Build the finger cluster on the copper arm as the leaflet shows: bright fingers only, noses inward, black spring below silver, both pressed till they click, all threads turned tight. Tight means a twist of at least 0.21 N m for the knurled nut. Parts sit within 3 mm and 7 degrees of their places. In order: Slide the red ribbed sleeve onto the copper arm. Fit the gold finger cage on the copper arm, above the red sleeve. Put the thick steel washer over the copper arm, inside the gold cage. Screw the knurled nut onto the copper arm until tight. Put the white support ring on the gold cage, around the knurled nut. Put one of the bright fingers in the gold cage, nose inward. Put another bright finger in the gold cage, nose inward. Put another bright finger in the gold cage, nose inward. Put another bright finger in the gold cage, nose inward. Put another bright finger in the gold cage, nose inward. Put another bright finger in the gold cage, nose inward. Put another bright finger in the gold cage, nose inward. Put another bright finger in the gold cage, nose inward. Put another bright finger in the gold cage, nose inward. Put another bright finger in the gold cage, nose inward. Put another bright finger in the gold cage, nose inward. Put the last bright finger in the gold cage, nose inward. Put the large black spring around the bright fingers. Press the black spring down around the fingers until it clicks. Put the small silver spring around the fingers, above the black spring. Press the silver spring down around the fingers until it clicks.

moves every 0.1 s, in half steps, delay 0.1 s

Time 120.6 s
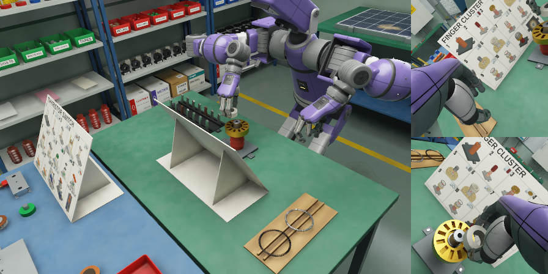C535 R514654509500600500450500414041t515518624i524574625m506574625r490542556e482617591 L570646452500600500597500526033t515478624i524429625m506429625r490460566e665619467

R510520492
hold
hold
hold
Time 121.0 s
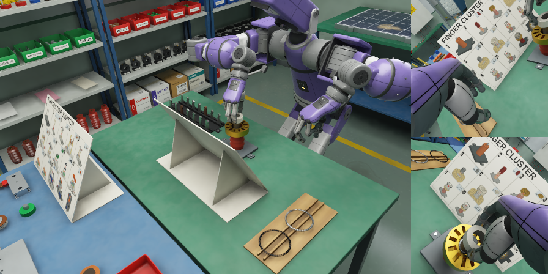C535 R518658506500600500450500413041t515518624i524574625m506574625r490542556e483619586 L570646452500600500597500525033t515478624i524429625m506429625r490460566e665618467

R502502501
R503502499499500502500
R503504499
R503506499
R500508500
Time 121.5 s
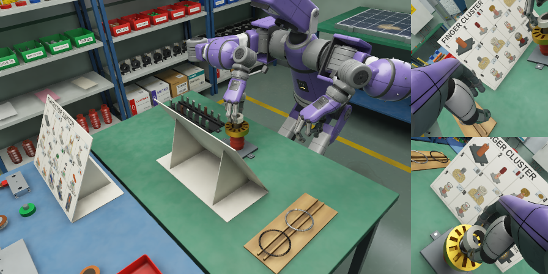C535 R518658506499600500450499414041t515518624i524574625m506574625r490542556e483620586 L570646452500600500597500525033t515478624i524429625m506429625r490460566e665619467

R500508500
R500512500
R500514500
R500516500
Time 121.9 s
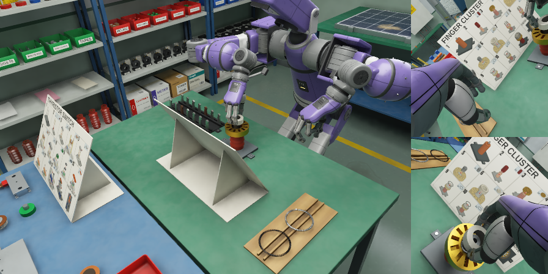C535 R518660506499600500450499413041t515518624i524574625m506574625r490542556e483621586 L570646452500600500597500525033t515478624i524429625m506429625r490460566e665619467

R500514500
R500512500
R500510500
hold
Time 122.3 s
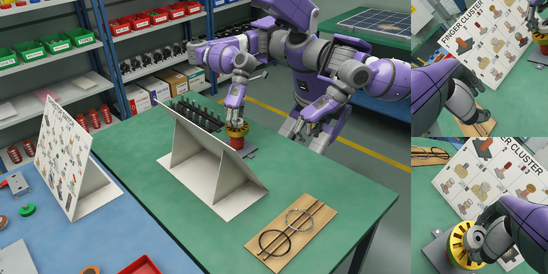C535 R518664506499600500450499413041t515518624i524574625m506574625r490542556e483623586 L570646452500600500597500525033t515478624i524429625m506429625r490460566e665619467

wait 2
Rt501511498i499494499m500494498
Rt500501500i500499500m500499500
Rt500499500i500501500m500501500
Rt500499500i500502500m500502500
Rt500499500i500503500m500503500
Rt500498500i500503500m500503500
Rt500493500i500507500m500508500r500499504
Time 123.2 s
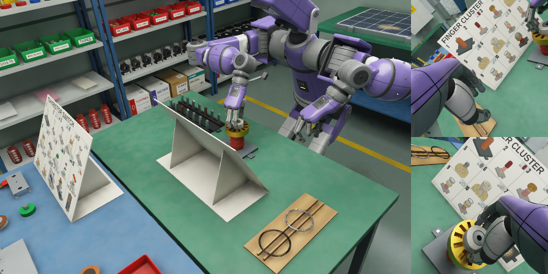C535 R518664506499600500450499413046t515515624i524576625m506576625r490542556e483623586 L570646452500600500597500525033t515478624i524429625m506429625r490460566e665619467

Rt500495500r500499505
Ri499505500r500499505
Rr500499506
hold
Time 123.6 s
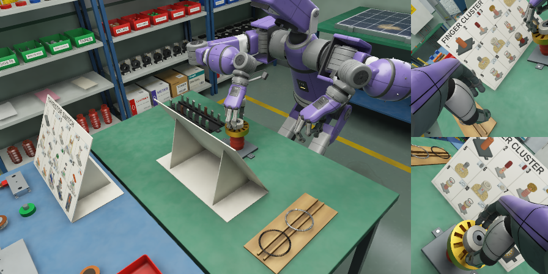C535 R518664506499600500450499413058t515510624i524583625m507584625r490541561e483623586 L570646452500600500597500525033t515478624i524429625m506429625r490460566e665619467

hold
R500490500r500500502
R500472500
R500468500
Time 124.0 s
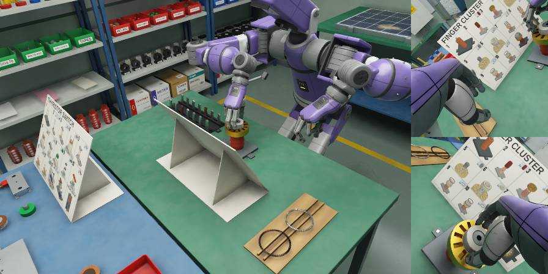C535 R518663506499600500450499413059t515510624i523583625m507584625r490540565e483623586 L570646452500600500597500525033t515478624i524429625m506429625r490460566e665619467

hold
R500496500502500501500
hold
hold
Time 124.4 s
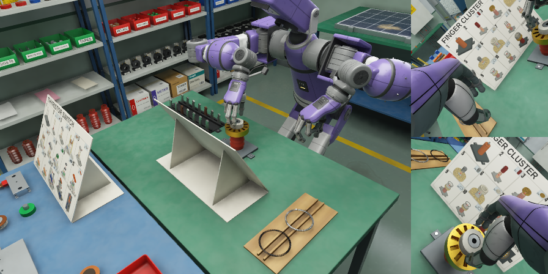C535 R518659506499600500450500413059t515510624i523583625m507584625r490540566e483621586 L570646452500600500597500525033t515478624i524429625m506429625r490460566e665619467

Rt500499500i500501500m500499500
Rt499495501i498507501m499490497
Rt499487501i495515501m498468479
Rt500482499i494518499m499462460
Rt501484498i494514497m501473456
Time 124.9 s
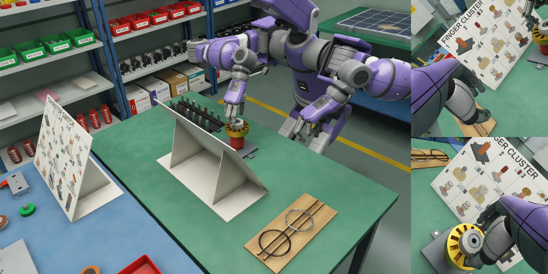C535 R518659506499600500450500413062t514504625i521591627m505571620r490540566e483621585 L570646452500600500597500525033t515478624i524429625m506429625r490460566e665619467

Rm501490473
Rm501497490
Rm500500495
hold
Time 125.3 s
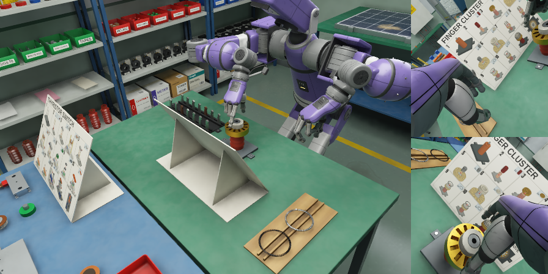C535 R518659506499600500450500413071t515488623i516605624m506543578r490540566e483621585 L570646452500600500597500525033t515478624i524429625m506429625r490460566e665619467

hold
hold
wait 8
R494492506t500503501i500490502
R487484513500498500500t500509501i500484502
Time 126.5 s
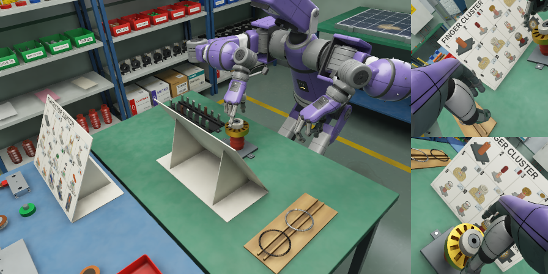C535 R518659506499600500450500413071t515488623i516605624m506544574r490540566e483621585 L570646452500600500597500525033t515478624i524429625m506429625r490460566e665619467

R478488524500490500500t499511501i499483501e489494545
R470498533500480500500t499512500i499488500e488500565
R466506540500470500500t500511500i500489500e488506584
R464508539499464497500t500511500i500488500
